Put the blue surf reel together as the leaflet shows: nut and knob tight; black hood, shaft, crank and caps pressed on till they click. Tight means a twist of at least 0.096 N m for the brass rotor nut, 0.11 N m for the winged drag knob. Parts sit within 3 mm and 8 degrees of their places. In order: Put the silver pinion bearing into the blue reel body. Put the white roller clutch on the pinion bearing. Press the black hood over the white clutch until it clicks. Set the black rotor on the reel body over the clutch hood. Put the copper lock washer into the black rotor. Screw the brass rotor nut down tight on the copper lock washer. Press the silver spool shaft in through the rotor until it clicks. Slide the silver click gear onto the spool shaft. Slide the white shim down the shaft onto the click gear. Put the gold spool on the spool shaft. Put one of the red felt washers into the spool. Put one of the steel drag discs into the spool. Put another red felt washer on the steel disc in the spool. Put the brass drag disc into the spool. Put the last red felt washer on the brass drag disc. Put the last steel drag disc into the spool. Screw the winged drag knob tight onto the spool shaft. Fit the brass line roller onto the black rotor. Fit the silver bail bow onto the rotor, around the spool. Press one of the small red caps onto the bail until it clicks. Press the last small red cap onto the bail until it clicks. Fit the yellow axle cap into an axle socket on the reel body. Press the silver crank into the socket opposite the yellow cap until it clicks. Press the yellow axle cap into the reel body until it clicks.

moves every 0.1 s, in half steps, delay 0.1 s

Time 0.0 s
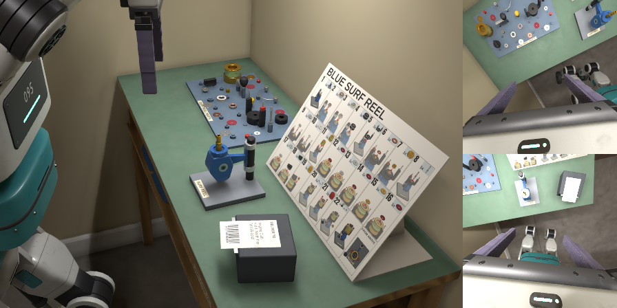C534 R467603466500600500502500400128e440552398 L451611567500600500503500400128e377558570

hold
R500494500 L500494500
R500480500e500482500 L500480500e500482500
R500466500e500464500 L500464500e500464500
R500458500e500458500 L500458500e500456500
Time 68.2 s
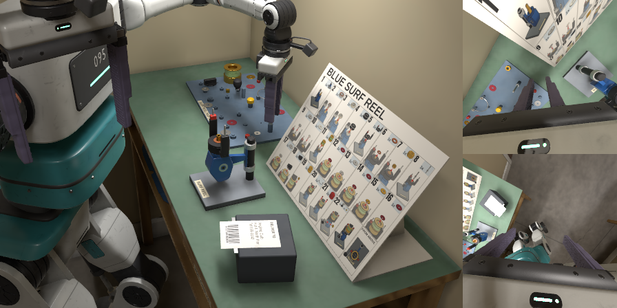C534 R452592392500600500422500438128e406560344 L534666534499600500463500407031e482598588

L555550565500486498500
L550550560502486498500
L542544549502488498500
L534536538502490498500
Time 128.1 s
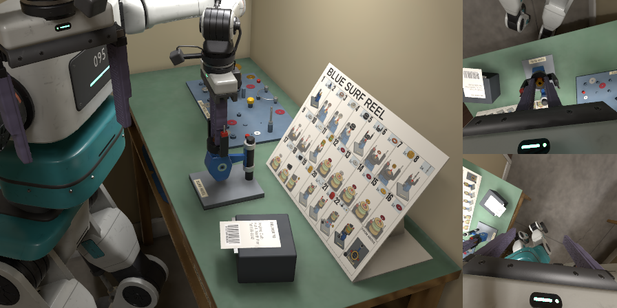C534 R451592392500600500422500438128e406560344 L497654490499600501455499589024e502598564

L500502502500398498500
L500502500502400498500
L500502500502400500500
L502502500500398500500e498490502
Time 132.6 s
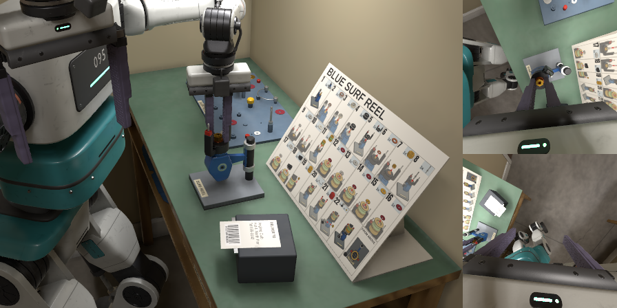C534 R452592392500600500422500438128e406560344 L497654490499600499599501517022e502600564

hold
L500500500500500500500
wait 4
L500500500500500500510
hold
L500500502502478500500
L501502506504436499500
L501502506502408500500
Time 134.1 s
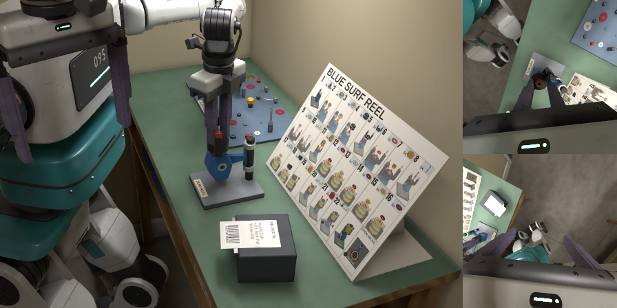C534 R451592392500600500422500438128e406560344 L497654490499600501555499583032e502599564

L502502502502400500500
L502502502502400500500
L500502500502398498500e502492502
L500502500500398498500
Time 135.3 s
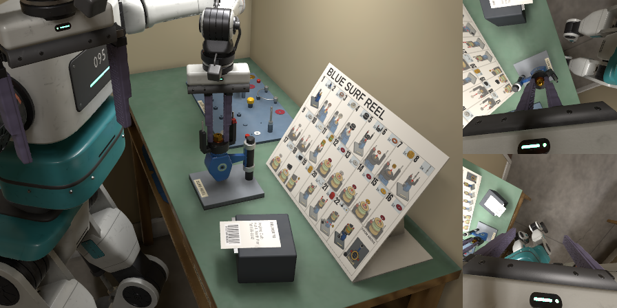C534 R451592392500600500422500438128e406560344 L497654491500600501401500483024e501596564

hold
L502502500500500500476
hold
hold
hold
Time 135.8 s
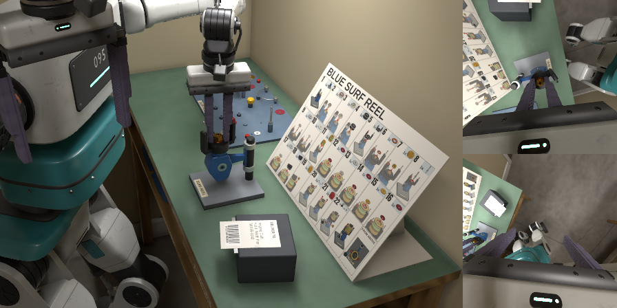C534 R451592392500600500422500438128e406560344 L497654491499600501402499481024e501596564

hold
hold
L502502500500516500500
L502502500500546500500
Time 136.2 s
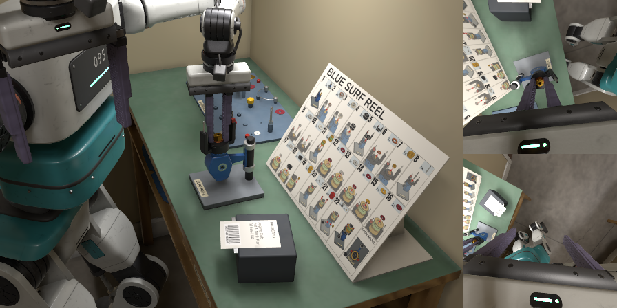C534 R451592392500600500422500438128e406560344 L497654490499600501401499486022e501596564

L502502500500568500500
L502502500500574500500
L502502500500574500500e500502502
L502502500500576500500
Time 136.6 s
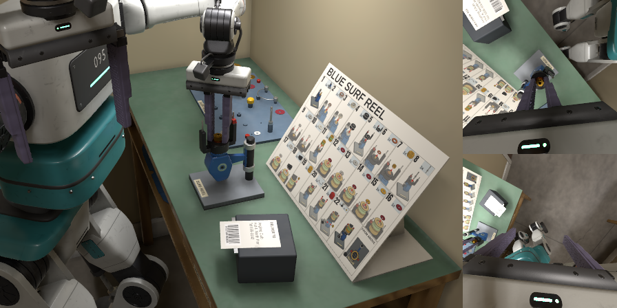C534 R451591392500600500422500438128e406560344 L497654490499600501408499538022e502597564

L500502500500576500500
L500502500500574500500
L500502500500574502500
L500502500498574502500e500502502
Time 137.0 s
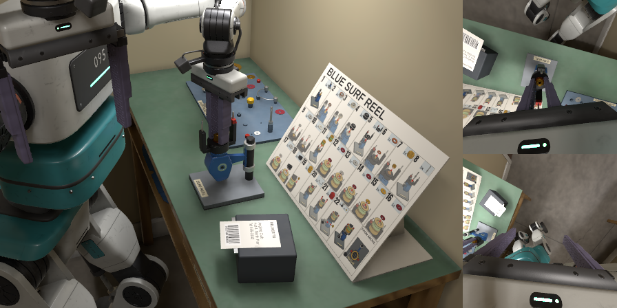C534 R452592392500600500422500438128e406560344 L497654490500600501438499579022e502598564

L498502500498572502500
L498502500500572500500
L500502500500564500500
L498502502500544500500
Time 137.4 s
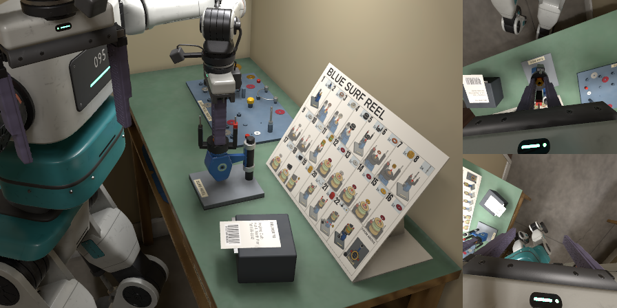C534 R452592392500600500422500438128e406560344 L497654490500600501494499600022e502599564

L498502502500530500500
L498502502500524502500
L498502502500524502500
L498502502502524502500
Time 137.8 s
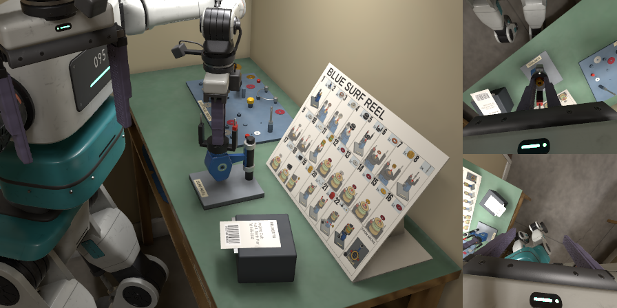C534 R452592392500600500422500438128e406560344 L497654490500600500513500599022e502599564

L498502502502534500500
L498502502500554500500e499496504
L499502504500568502500
L499502504502572502500
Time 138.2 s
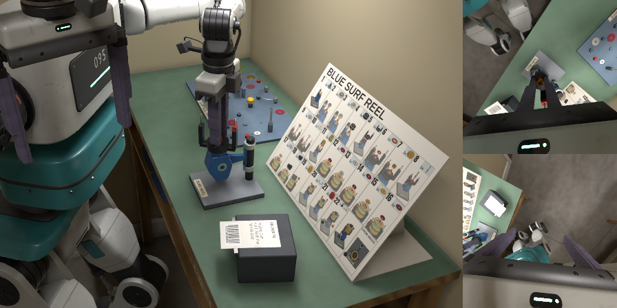C534 R451592392500600500422500438128e406560344 L497654490500600500552500585022e502599564

L499502504502572502500
L499502504500574502500
L501502504500574502500
L501502506502572500500
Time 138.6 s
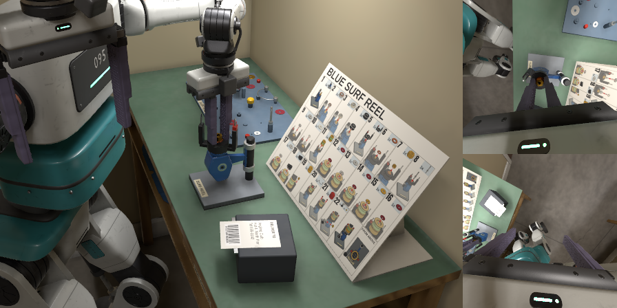C534 R451592392500600500422500438128e406560344 L497654490499600500590501544022e502601564

L501504506502556500500
L501502506502526500500
L501502506502506502500
hold
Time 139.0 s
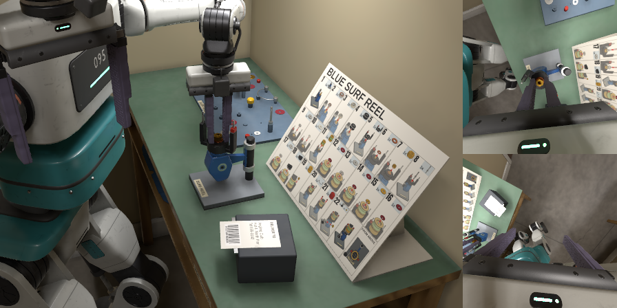C534 R451592392500600500422500438128e406560344 L497654490499600500598501519022e502601563

hold
L500500500500500500500
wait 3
L500500502500500500510
hold
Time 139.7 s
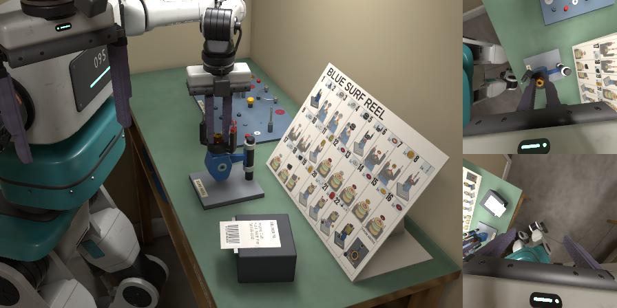C534 R452592392500600500422500438128e406560344 L497654490499600500598501519022e502601563

L500500502502486500500
L501502504504446499500
L501502504502412500500
L503504504500400498492
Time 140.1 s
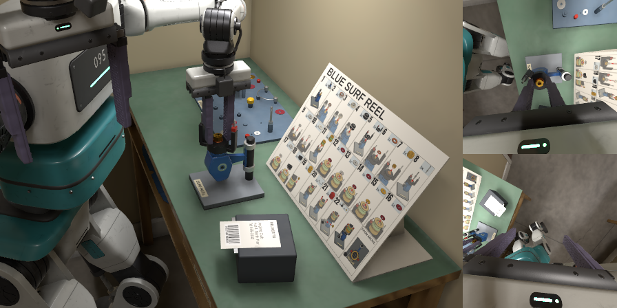C534 R451592392500600500422500438128e406560344 L497654490499600501584500553032e502601563

L500504502500398498500
L500504502502398500500e500490500
L502502500502400500500
L502504502502398500500
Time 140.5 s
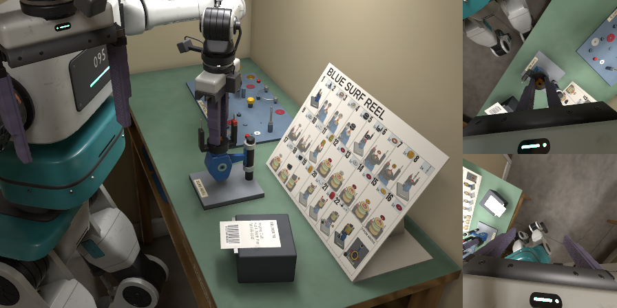C534 R451592392500600500422500438128e406560344 L497654490499600501522499597024e502600564

L500504502502398500500
L500504502502398498500
L500504502502398498500
L500504500500400500500e500492500
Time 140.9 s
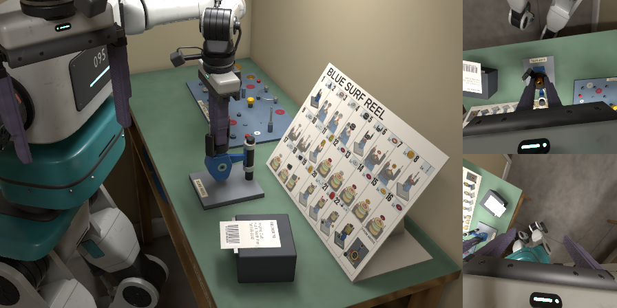C534 R451592392500600500422500438128e406560344 L497654490500600501446499584024e502599564

L502504500500400500500
L502504500500398500500
L502504500502398500500
L502504500502398500500
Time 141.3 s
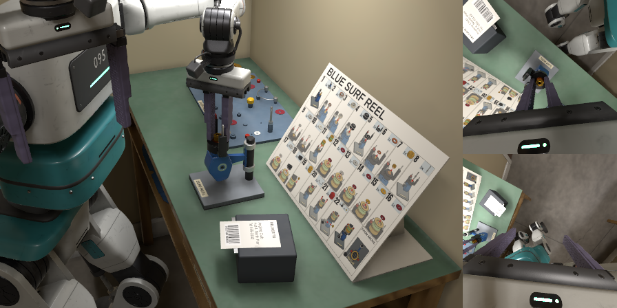C534 R451591392500600500422500438128e406560344 L497654490499600501402499522024e501598564

L502504500502412498476e500488500
L502504500500450498500
L502504500
hold
